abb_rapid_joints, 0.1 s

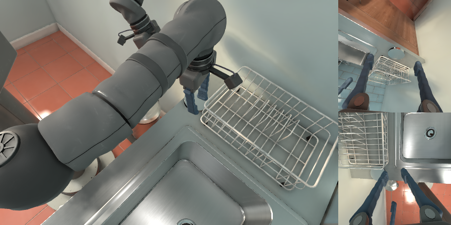R joints 101 17 -93 66 -124 107 -127, 679 -94 207, 19 -3 -98, -61 -79 -9, 40. L joints 88 40 -87 109 -136 80 -153, 607 91 151, 48 -25 -84, 40 92 -5, 124. Camera 539 -395 664, 10 51 -86, 99 -9 7
T_ROB_R: MoveAbsJ [101.0,16.9,-93.4,66.3,-123.9,107.3,-126.6], vmax, fine, tool0;
T_ROB_R: g_MoveTo 40.0;
T_ROB_L: MoveAbsJ [88.3,40.2,-87.1,109.3,-136.0,80.2,-152.6], vmax, fine, tool0;
T_ROB_L: g_MoveTo 124.0;

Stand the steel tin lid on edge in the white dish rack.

T_ROB_R: MoveAbsJ [97.5,10.1,-93.7,52.8,-126.0,102.2,-123.4], vmax, fine, tool0;
T_ROB_L: MoveAbsJ [81.4,38.6,-86.9,102.2,-140.5,66.9,-154.4], vmax, fine, tool0;
